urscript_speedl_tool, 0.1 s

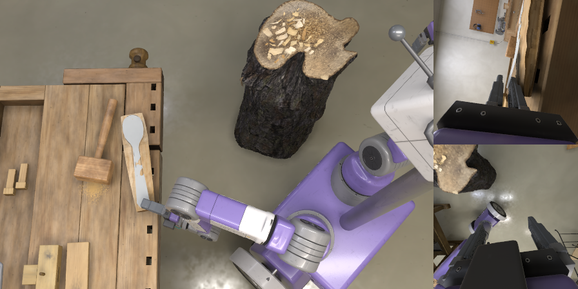R 643 1266 711, 0 100 0, 98 0 19, 94. L -225 1535 292, -94 0 34, 0 100 0, 16. Camera 2371, 0 95 31, 100 0 0

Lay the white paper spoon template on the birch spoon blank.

speedl(in_tool([0.000, 0.000, 0.000, 0.00, 0.00, 0.00]), a=5) # right
rq_move(0) # right
speedl(in_tool([-0.047, 0.002, -0.026, 0.00, 0.00, 0.00]), a=5) # left
rq_move(213) # left
